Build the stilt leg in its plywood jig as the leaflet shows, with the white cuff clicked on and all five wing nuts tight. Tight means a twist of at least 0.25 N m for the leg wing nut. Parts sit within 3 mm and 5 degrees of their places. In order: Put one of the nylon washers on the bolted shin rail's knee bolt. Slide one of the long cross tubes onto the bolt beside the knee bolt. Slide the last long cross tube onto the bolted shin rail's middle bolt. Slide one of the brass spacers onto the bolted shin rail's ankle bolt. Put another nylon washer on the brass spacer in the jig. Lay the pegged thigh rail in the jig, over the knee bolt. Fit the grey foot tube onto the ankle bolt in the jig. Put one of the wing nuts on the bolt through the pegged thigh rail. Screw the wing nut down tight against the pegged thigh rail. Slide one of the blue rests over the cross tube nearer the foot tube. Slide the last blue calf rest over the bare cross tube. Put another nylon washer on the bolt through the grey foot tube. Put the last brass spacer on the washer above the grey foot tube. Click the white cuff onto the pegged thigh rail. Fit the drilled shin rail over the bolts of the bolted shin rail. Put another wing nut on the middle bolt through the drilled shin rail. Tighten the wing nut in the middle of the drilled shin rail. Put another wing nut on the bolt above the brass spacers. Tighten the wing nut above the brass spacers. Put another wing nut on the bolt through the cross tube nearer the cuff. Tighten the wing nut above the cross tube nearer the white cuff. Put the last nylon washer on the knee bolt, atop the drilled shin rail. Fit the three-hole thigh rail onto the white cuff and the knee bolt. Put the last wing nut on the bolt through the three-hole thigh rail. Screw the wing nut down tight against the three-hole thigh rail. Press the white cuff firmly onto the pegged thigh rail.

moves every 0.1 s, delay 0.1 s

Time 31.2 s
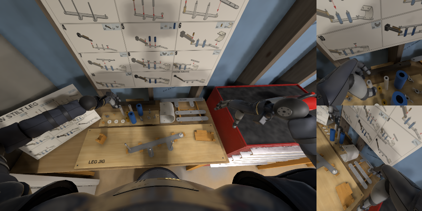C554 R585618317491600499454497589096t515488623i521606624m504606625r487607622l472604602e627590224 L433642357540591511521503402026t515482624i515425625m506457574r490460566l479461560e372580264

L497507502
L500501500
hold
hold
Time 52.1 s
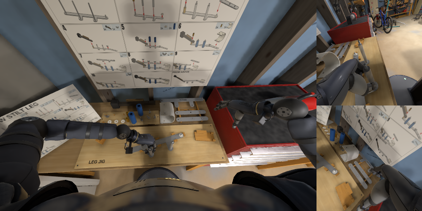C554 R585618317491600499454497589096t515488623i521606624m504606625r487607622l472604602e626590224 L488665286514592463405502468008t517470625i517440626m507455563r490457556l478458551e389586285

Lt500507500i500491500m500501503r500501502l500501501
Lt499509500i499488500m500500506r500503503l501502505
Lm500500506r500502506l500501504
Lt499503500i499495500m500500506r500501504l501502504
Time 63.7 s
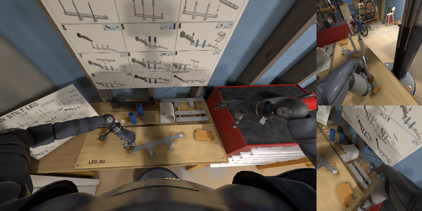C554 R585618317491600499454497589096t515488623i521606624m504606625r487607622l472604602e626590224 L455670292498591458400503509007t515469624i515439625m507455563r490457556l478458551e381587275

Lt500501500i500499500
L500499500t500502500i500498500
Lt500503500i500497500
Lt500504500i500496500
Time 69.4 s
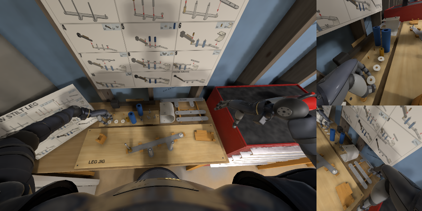C554 R585618317491600499454497589096t515488623i521606624m504606625r487607622l472604602e626590224 L407677342533591474434503425014t515474625i515434626m506456574r490460566l479461559e383590274

Lt501492498i502508497m500500498r500500498l500500498
L500498500t501488497i502511496m500500497r500500497
L501490499500501500500m500500497r500500497l501500497
L504480498500502500500t501490498i501509498m500500497r500500497
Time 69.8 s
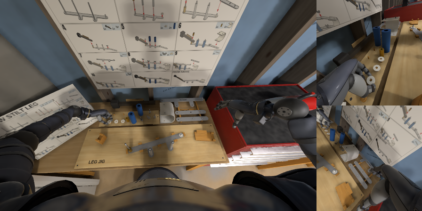C554 R585618317491600499454497589096t515488623i521606624m504606625r487607622l472604602e626590224 L408676342533591474434503425012t515473624i516435625m506456571r490460563l479461557e382590274

L513473494500504500500t501494499i500505499m500500497r500500497l501499498e484480492
L524470489500506500500t501495499i500504499m500500497r500500497l500500498e483478490
L534471483500507499500i500505499m500500497r500499498l500499498e484480489
L540475480500509499500t501493499i501507499r500499498e488483492
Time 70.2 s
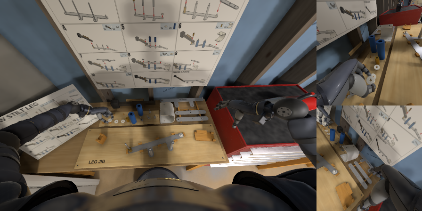C554 R585618317491600499454497589096t515488623i521606624m504606625r487607622l472604602e627590224 L415664338531591472429503430013t515473624i515434625m506456568r490460560l479460555e376583271

L541477478500510500500t500492498i501508498m500499498l500499499
L541478476500511500500t500491498i501510498m500499498r500499498l500499498
L539479473499511500500t500490497i501510497m500499498r500499498
L536479469499511499500t501489497i502511497m500500498l500499498
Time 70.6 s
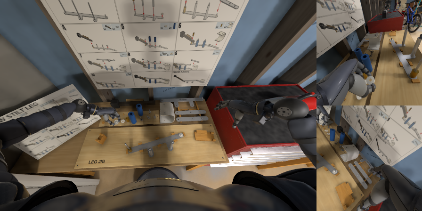C554 R585618317491600499454497589096t515488623i521606624m504606625r487607622l472604602e626590224 L432654328526591468419503442012t515473624i515435625m506455565r490458558l478459552e372576268

L532479465500511499500m500500498r500499498
L529479462500511500500
L525480459499510500500e493488492
L521481458499509499500e493487491
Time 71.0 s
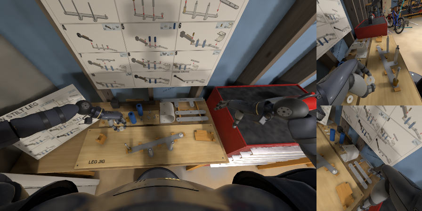C554 R585618317491600499454497589096t515488623i521606624m504606625r487607622l472604602e626590224 L446645312521591464410503456012t515472624i516435625m507455563r490457556l478458551e369572265

L519483460500508499500e494490490
L517487463500507500500e496495491
L513495472499505500500
L508501481499504499500
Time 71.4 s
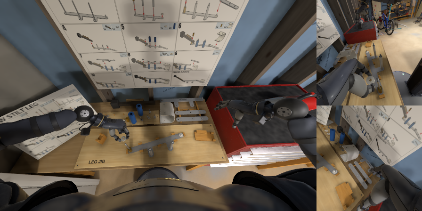C554 R585618317491600499454497589096t515488623i521606624m504606625r487607622l472604602e626590225 L453639295517591462406503466012t515472624i516435625m507455563r490457556l478458551e366568261

L504502491t501491498i500509498
Lt501495499i500505499
Lt501496499i500504499m500500502r500500501l501501501
Lm500500503r500500502l501501502
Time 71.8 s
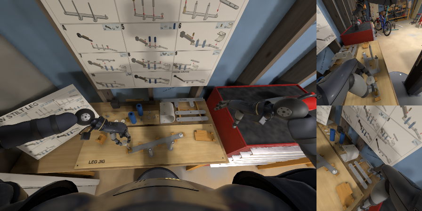C554 R585618317491600499454497589096t515488623i521606624m504606625r487607622l472604602e626590224 L455640292516591461405504468013t515473624i515435626m507455563r490457556l478458551e366568260

L500501499r500501503
L501502499l500500502
L501504499
L500505499
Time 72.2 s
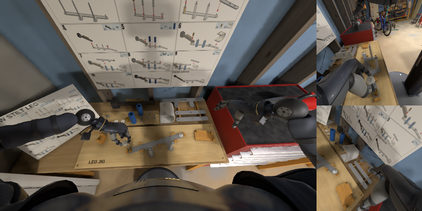C554 R585618317491600499454497589096t515488623i521606624m504606625r487607622l472604602e626590224 L455640292516591461405504468013t515473624i515434625m507455565r490458559l479459553e366568260

L500505499m500501501
L500505500
L500505500
L500505500
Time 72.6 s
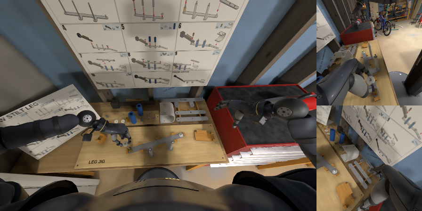C554 R585618317491600499454497589096t515488623i521606624m504606625r487607622l472604602e626590224 L455643291516591461405504469012t515473624i515434625m507456566r490458559l478459554e366569260

L500505500
L500505500
L500504500
hold
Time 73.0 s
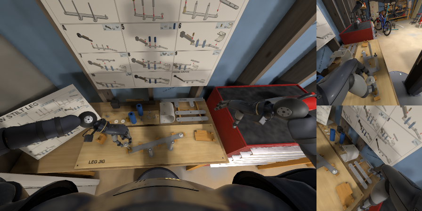C554 R585618317491600499454497589096t515488623i521606624m504606625r487607622l472604602e626590224 L455645291516591461405504468012t515473624i515434625m507456566r490458559l478459554e367570260

hold
L500500500
hold
L500501500
L500508499
L500516500
L500524500
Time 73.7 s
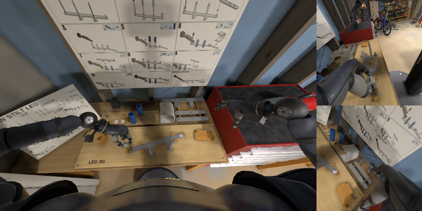C554 R585618317491600499454497589096t515488623i521606624m504606625r487607622l472604602e626590224 L455646291516591461405504469012t516473624i515434625m507456566r490458559l478459554e367571261

L500529500
L500531500
L500528500e507511507
L500522500t499496500i501506499
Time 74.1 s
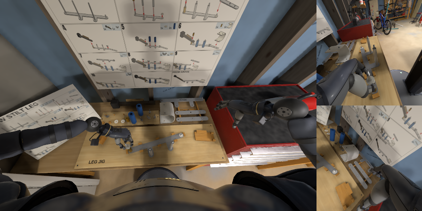C554 R585618317491600499454497589096t515488623i521606624m504606625r487607622l472604602e626590224 L455658291516590461405504469012t515473624i515434625m507456566r490458559l478459554e370577263

L499515500
L500508500
L500503500501500501500t500494499i500505499
hold
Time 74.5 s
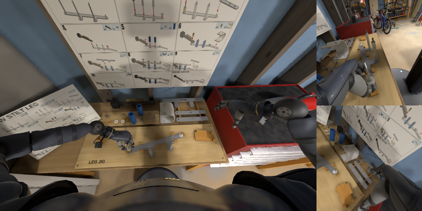C554 R585618317491600499454497589096t515488623i521606624m504606625r487607622l472604602e626590224 L455665291517590461405504469013t514474625i515435626m507456566r490458559l478459554e372580264

hold
R496505505500501500500t500504501i500496501m500496500r500496500l500497502 Lt501496499i501504499
R492511510500503500500t500512501i500488501m500488500r500488500l500491505 L500499500t500499500i500501500
R488519515500504500500i500486501m500488500r500488500 Lt500501500i500499500
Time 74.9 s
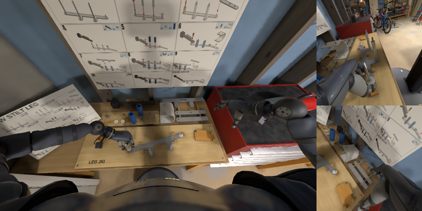C554 R584619318491600499455497589096t515489623i521604625m504605625r488606622l472604603e626590225 L455666291516591461405503469013t514473625i515435626m507456566r490458559l478459554e372580265

R486526518500506500500t500512500i500489500m500488500r500488500l501491504 L499498501t500502500i500498500
R484532520501508500500t500512500i500489500m500488500r500488500l501490503 L497490503500498500500t500503500i500497500
R483536521501509500500t500513500i500489500m500488500r500488500l500490502e485527517 L495481506501497500500t500504500i500496500
R482537521501510500500t500512500i500489500m500488500r500488500l500488501 L490473511502495500500t500507500i500492500m500500502r500500502l500500502
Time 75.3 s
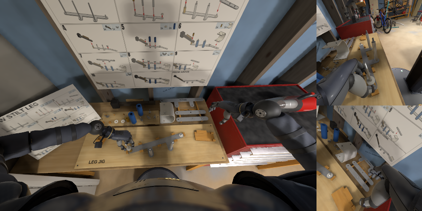C554 R579630326491600499463497593068t515505624i521588626m504589625r488589622l473591608e626593232 L455664292516591462405503467016t514476625i515432626m507456566r490458559l478459554e371579264

R481537522501510500500t500510500i500497500m500498500r500495500l500495500 L485467516502492501500m500499504
R481537522501510500500t500501500i500498500m500498500r500498500 L481463521503488502500t501503500m500500506
R482538521501511500500t500505499i500495499m500497499r500498500l500498500 L480461523504487502500m500500505r500500502l500500502
R482538521500511500500t501518497i500487498m500492499r500498500l500498500 L479460524504486502500
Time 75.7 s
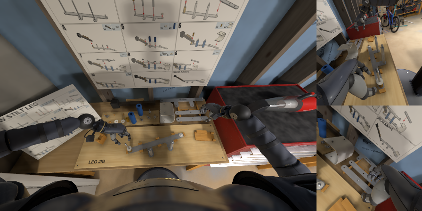C554 R571646335491600501477497597048t515517624i521579626m504581625r488579622l473581609e615607239 L449650299519593467410503456026t514482625i515425626m507456570r490458561l478459555e366570258

R483537521500509500500t500502500i500498500m500499500 L479460524504486502500m500500502r500500502
R485534518501508499500t500494501i500504501m500500501 L479461524504486503500r500500502l500500501
R487530515501507499500 L479462524503486503500
R490524511501504500500 L480465523502488502500r500500502l500501501
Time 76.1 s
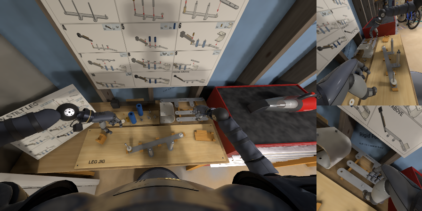C554 R564662344491600502491497600038t515522624i521574625m504577625r488577622l473579609e601619245 L440633310521595478421503439027t515482625i515424626m507456574r490459563l478459557e362561250

R494517507501503500500 L482469521502491502500r500501502l501502502
R498510503 L486477517502493502500
L490486513501495501500
L494494507
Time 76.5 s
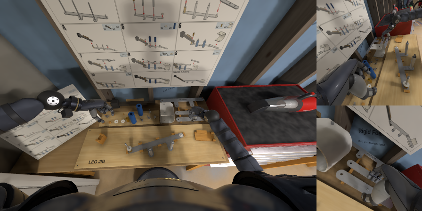C554 R561670348491600503496496600044t515517624i521577626m504577626r488577622l473579609e595623247 L432619319521596484431503428027t515482625i515424626m507456574r490459566l479461559e361557246

hold
hold
hold
R500508499
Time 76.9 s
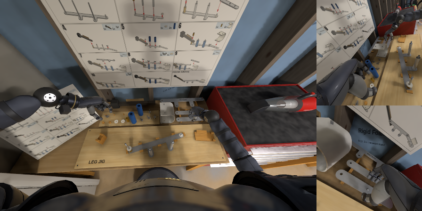C554 R561670348491600503496496600044t515517624i521577626m504577626r488577622l473579609e595623246 L430618321521596485433503426027t515482625i515424626m507456574r490460566l479461560e361557246

R500516499499500500500
R500517499
R500514500
R500509500
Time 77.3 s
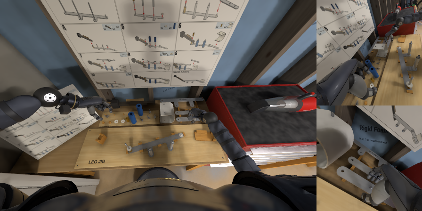C554 R561676347491600502496497600044t515517624i521577626m504577626r488577622l473579609e594623246 L431618321521596485432503426027t515482625i515424626m507456574r490460566l479461560e361557246

hold
hold
hold
Rt500506500i500494500m500494500r500495500l500496500
hold
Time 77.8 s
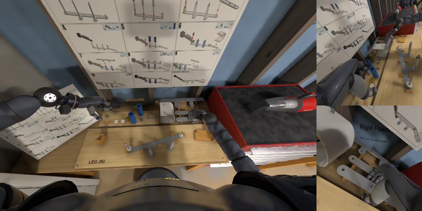C554 R561677347491600502496497600044t515517624i521576626m504576626r488577622l473579609e593624246 L431618321521596485432503426027t515482625i515424626m507456574r490460566l479461560e361557246

Ri500494500m500494500r500495500l500496500
Rt500504500i500494500m500494500r500495500l500496500
Rt500504500i500494500m500494500r500495500l500495500
Rt500501500i500498500m500499500r500493500l500494500
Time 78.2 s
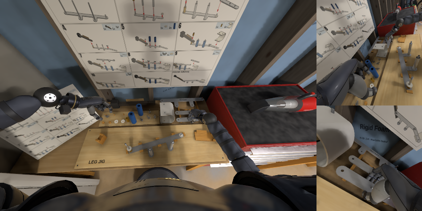C554 R561677347491600503496497600031t515522625i521569626m504569626r488570622l472573609e593624246 L431618321521596485432503426027t515482625i515424626m507456574r490460566l479461560e361557246

Rt500509498i500496499m500498499r500494500l500492500
Rt501518496i500492498m500497498r500498499
Rt502524493i500490496m500495497r500496499
Rt501522494i499489497m500495498
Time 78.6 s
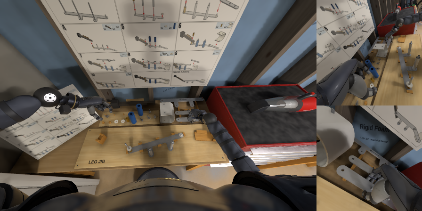C554 R561677347491600502496497600029t516523625i521568626m504568625r487567622l472565609e593624246 L431618321521596485432503426027t515482625i515424626m507456574r490460566l479461560e361557246

Rt501523493i499487496m500493498r500497499l500498500
Rt500522494r501496499
hold
hold
Rr500497499
Ri500490498
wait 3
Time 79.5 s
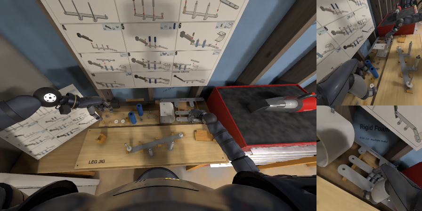C554 R561677347491600502496497600028t516524624i521568626m504568625r487567622l472563609e593624246 L431618321521596485432503426027t515482625i515424626m507456574r490460566l479461560e361557246

Ri500489497
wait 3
R500492496
R500484491
R501483479500501500500
R502486466
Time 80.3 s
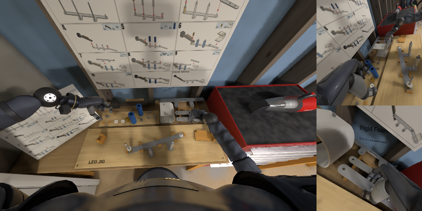C554 R561674345491600502496497600028t516524624i521568626m504568625r487567622l472563609e594623244 L431618321521596485432503426027t515482625i515424626m507456574r490460566l479461560e361557246

R501489456500502500500
R501490453
R502493455500502500500
R502496461
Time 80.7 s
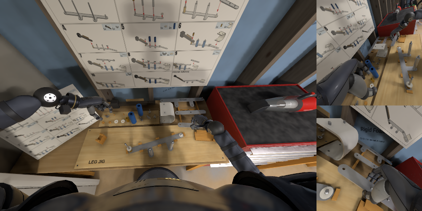C554 R561669328491600503498497600028t516524624i521568626m504568625r487567622l472563609e598621228 L431618321521596485432503426027t515482625i515424626m507456574r490460566l479461560e361557246

R501500470
R500503480500501500500
R500503490
R500501497
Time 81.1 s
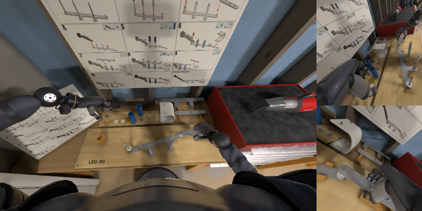C554 R562668315491600504500496600028t516524624i521568626m504568625r487567622l472563609e599617215 L431618321521596485432503426027t515482625i515424626m507456574r490460566l479461560e361557246

hold
hold
R500501501499500499500
R500503502
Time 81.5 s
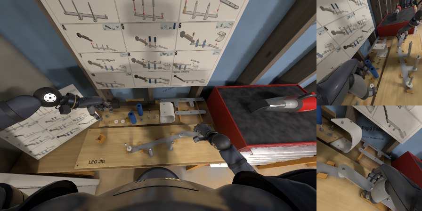C554 R562669314491600503501497600028t516524624i521568626m504568625r487567622l472563609e599617214 L431618321521596485432503426027t515482625i515424626m507456574r490460566l479461560e361557246

R500505502500500498500
R500505502
R500505501500500499500
R500505500
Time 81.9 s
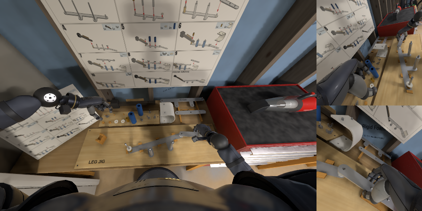C554 R562671315493600503501497600028t516524624i521568626m504568625r487567622l472563609e598618215 L431618321521596485432503426027t515482625i515424626m507456574r490460566l479461560e361557246

R500505500
R500504500
R500504500
R500504500
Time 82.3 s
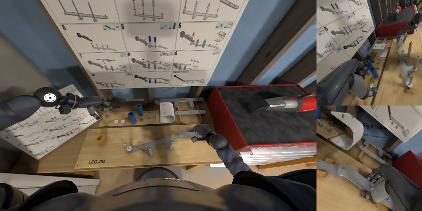C554 R562673315494600503501497600028t516524624i521568626m504568625r487567622l472563609e597618215 L431618321521596485432503426027t515482625i515424626m507456574r490460566l479461560e361557246

hold
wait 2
Lt500502500i500497500m499500502
Lt500510501i501488501m499499517r499502509l501501503
Lt500521501i504481501m498481539r498493535l501501520
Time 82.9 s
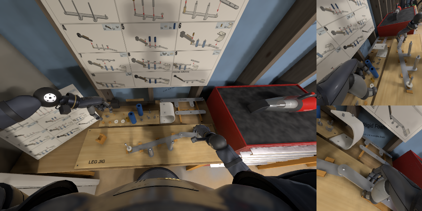C554 R562674315494600503501497600028t516524624i521568626m504568625r487567622l472563609e597619215 L431618321521596485432503426027t515482625i515424626m506456575r490460566l479461560e361557246

Ri500491498 Lt500525498i503479499m498448545r497462553l498482543
Lt500519497i505482497m499446531r497439543l493447542
Lm500459510r498448518l491438520
Lm500481501r501469501l495459500
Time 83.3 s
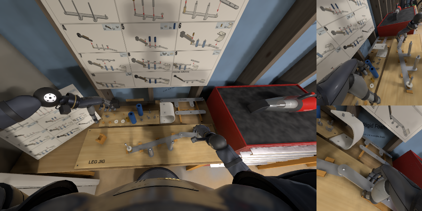C554 R562674315494600503501497600028t516524624i521568626m504568625r487567622l472563609e597619215 L431618321521596485432503426087t515508624i519399625m504412625r487426621l476442605e361557246

Lr501487498l500484495
Ll501493496
R500501500t500519495i500492498m500494498 Lt500498500i500505501m500502499r500501499l501501500
Rt500508498i500497499m500498499r500499500 L501502507501498501500t500490501i500515501m500511499r500511500l500509504
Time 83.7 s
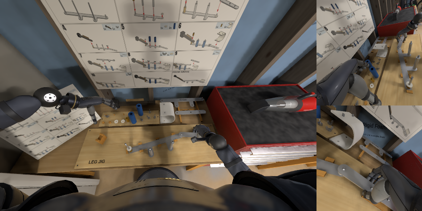C554 R562674315494600503501497600028t516524624i521568626m504568625r487567622l472563609e597619215 L431618321521596485432503426096t515512623i521394624m504394626r488394622l472399604e361557246

Rt500499500i500501500m500501500r500501500 L502505517501496501500t500484501i500515501m500511500r500512500l500512504
R500500500t500498500i500502500m500502500r500502500l500502500 L503512528501492501500t500486501i500512500m500512500r500512500l499512502e505505522
Rt500497500i500503500m500503500r500503500l500504500 L503520536501489502500t500488500i500512500m500512500r500512500l499504500e507507527
R501492500t500497500i500504500m500504500r500505500l500505500 L503525540502486503500t500494500i500505500m500512500r500512500l499501499e510510531
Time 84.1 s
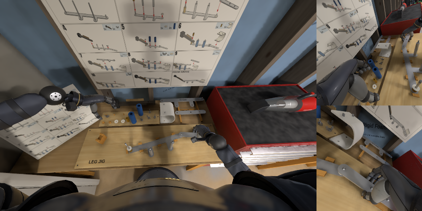C554 R562674315494600503501497600032t516522625i521570626m503569625r487568622l472563609e597619215 L431621328521597487437503422074t515497624i521411625m504406625r488407622l473414610e362558252

R502482500500499500500t499494500i500507500m500507500r500509500l500512500 L504528542502484503500t500495500i500505500m500505500r500505500l500501500
R506471501500496500500i500505500l500513500 L504528543503483503500t500496500m500505500r500504500
R512463502500493501500t499497500 L504529543503482504500t500496500
R518458502500490501500m501501500 L505530543502481504500i500502500m500502500
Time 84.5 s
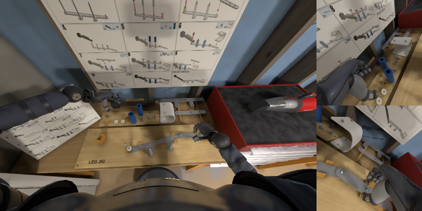C554 R563667315494600503498497600044t516517624i521577626m503576625r487576622l472576610e601616216 L433632346519598494456503410057t515490624i521419625m504416625r488417622l472417609e368564266

R520456502499488501500 L505530544502481504500t500499500i500501500m500501500
R521454503499486501500 L504531544502481505500t500497500i500502500m500501500
R521453503500486501500t500501500 L504531543501482504500t500499500i499500500
R521453502500486501500e533448510 L503529540501484504500i500499500
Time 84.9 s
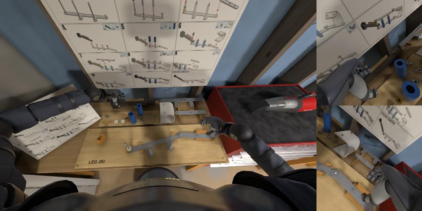C554 R571648316492600501481497598046t515516624i521577626m504577625r487578622l472579609e619600221 L434645365514599500482503402052t515487624i521420625m504419625r488419622l473417610e378573279

R520454502499486501500e525454507 L503527536501487504500t500501500i500499500
R519457503499488501500e515468504 L502524527501490503500
R518461502499490501500e507482502 L501519518501493502500
R515469501500492500500e504490500 L500511509
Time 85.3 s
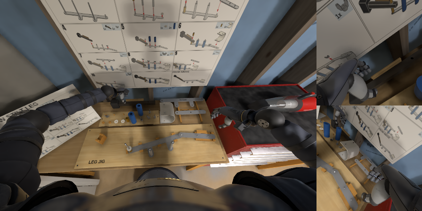C554 R580628317491600500462497592045t515517624i521577626m504577625r487578622l472579609e631581224 L436657381509600503501503400052t515486624i521420625m504420625r488419622l473417610e391582290

R511479501500495500500
R506489500 L499500500500499500500
R502496500499499500500
hold
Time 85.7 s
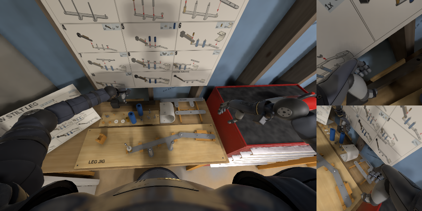C554 R585618317491600499454497589045t515517624i521577626m504577625r487578622l472579609e632578224 L436659383508600503504503400052t515487624i521420625m504420625r488419622l473417610e395584292

R500501500500500500500
hold
L500501499
L500506499
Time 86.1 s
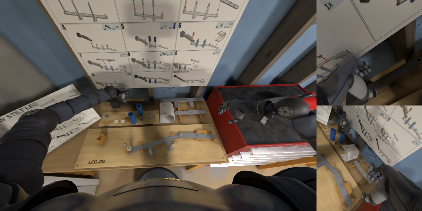C554 R586618317491600499454497589045t515517624i521577626m504577625r487578622l472579609e632578224 L436659383508600503505503400052t515487624i521420625m504420625r488419622l473417610e395584292

R500500500 L500513500500501500500
L500520501e508506502
L499524501e510508503
L499522500e509509501
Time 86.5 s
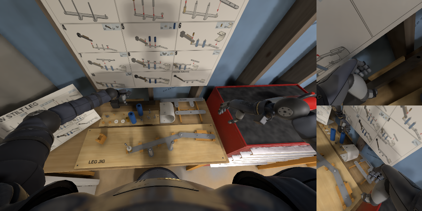C554 R586618317491600499454497589045t515517624i521577626m504577625r487578622l472579609e632578224 L436665383508600503504503400052t515487624i521420625m504420625r488419622l473417610e397586293

L500516499
L500508500501501500500
L500503500
L500501500500500500500
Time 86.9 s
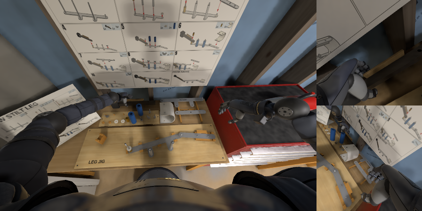C554 R586618317491600499454497589045t515517624i521577626m504577625r487578622l472579609e632578224 L436672383508600503503503400052t515487624i521420625m504420625r488419622l473417610e400589293

hold
Lt500497500i500503500m500503500r500503500l500501500
Lt500495500i500505500m500505500r500505500l500503500
Li500505500m500505500r500505500l500503500
